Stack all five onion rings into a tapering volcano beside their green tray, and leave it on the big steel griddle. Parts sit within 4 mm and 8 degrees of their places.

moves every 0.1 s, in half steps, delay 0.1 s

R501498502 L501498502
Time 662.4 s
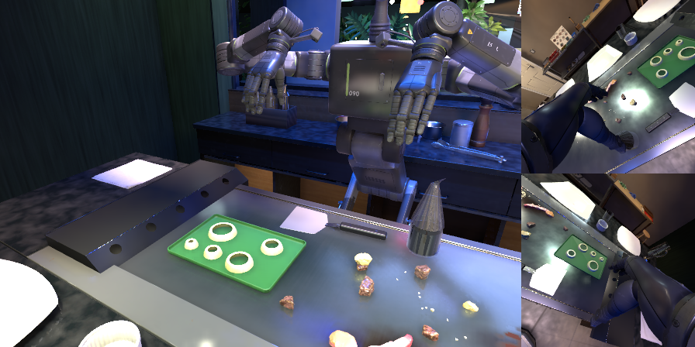C524 R507542473500600500442500418096t515488623i521606624m504606625r487607622l472604602e475518553 L574545417500600500558500582096t515512623i521394624m504394625r487393622l472396602e658534435

B501500505
B504500519
B508499536
B511499551
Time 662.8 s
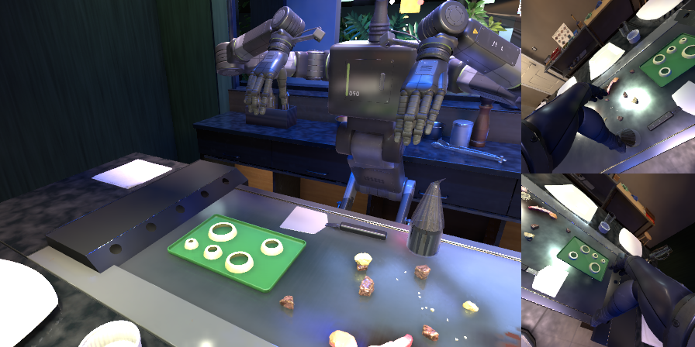C524 R511542467500600500447500415096t515488623i521606624m504606625r487607622l472604602e474518545 L580545415500600500553500585096t515512623i521394624m504394625r487393622l472396602e663534437

B513500561
B514500565
B513499562
L501496504 B511499555
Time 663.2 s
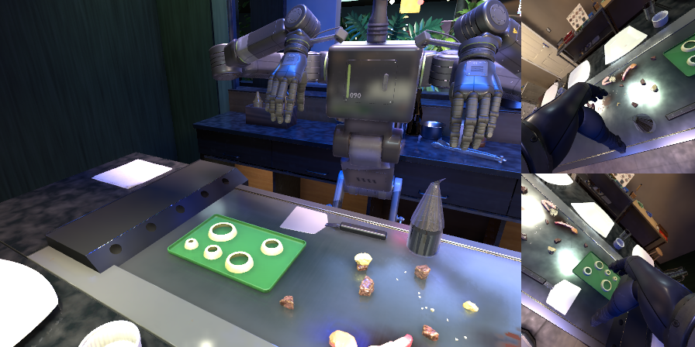C524 R525543446500600501464501407096t515488623i521606624m504606625r487607622l472604602e474519517 L603545408500600500536500593096t515512623i521394624m504394625r487393622l472396602e680534446

B508500542
B505500525
hold
R498498504
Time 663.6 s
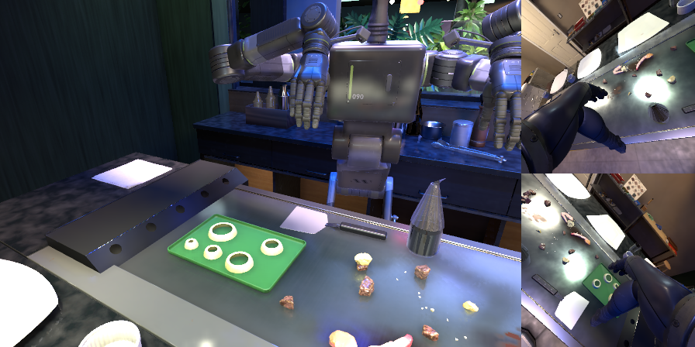C524 R533542439500600501472500404096t515488623i521606624m504606625r487607622l472604602e476518504 L614545407500600500528500596096t515512623i521394624m504394625r487393622l472396602e688534451

hold
hold
hold
hold
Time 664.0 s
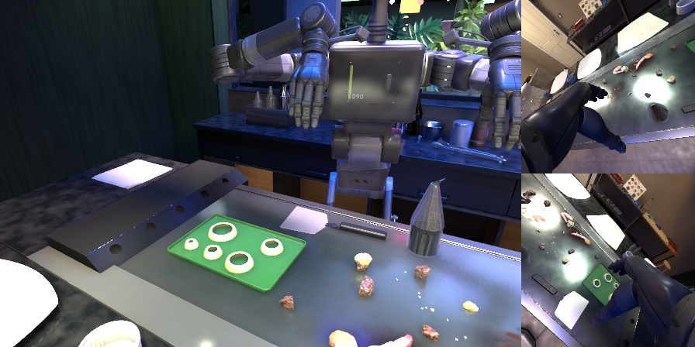C524 R532542439500600500472500404096t515488623i521606624m504606625r487607622l472604602e476519504 L613545407500600500528500596096t515512623i521394624m504394625r487393622l472396602e687534451

hold
hold
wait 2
Ri501500500m501500500r500484501l500495502
Ri502500500r500456492l502471507
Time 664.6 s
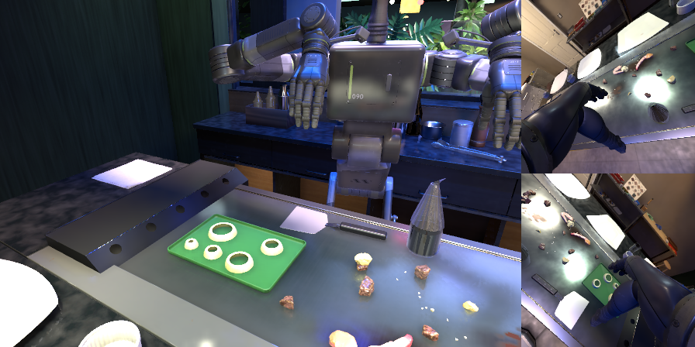C524 R532542439500600500472500404096t515488623i521606624m504606625r487603622l472603603e476519504 L613545407500600500528500596096t515512623i521394624m504394625r487393622l472396602e687534451

Ri502500500m502500500r502438465l506442491
Rr503452448l507442463
Rr502479458l505467455
Rl501493467
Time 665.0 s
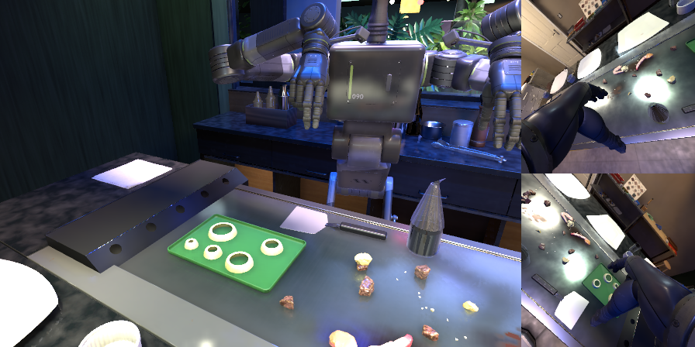C524 R532542439500600500472500404096t515488623i523606624m506606625r490540574l479538573e476519504 L613545407500600500528500596096t515512623i521394624m504394625r487393622l472396602e687534451

Rr500500495l500500489
Rr500500498l501500498
R501498502r500500498l501500498
R507502500501500494500r500500498l500501497
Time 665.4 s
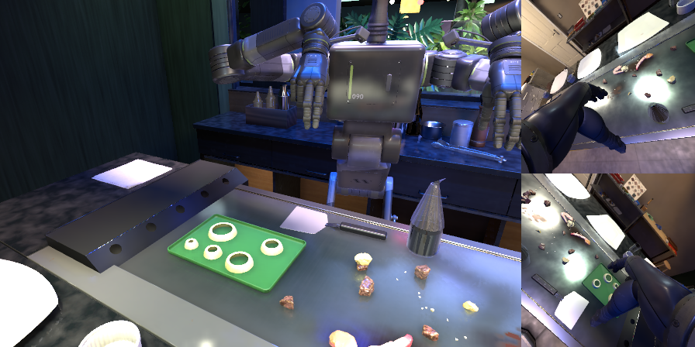C524 R532542439500600500472500404096t515488623i523606624m506606625r490540569l479538562e476519504 L613545407500600500528500596096t515512623i521394624m504394625r487393622l472396602e687534451

R516506498502498486500r500500498l500500498
R528508497505498479500r500500498l500500499
R536508496506498471500
R548510495510498463500
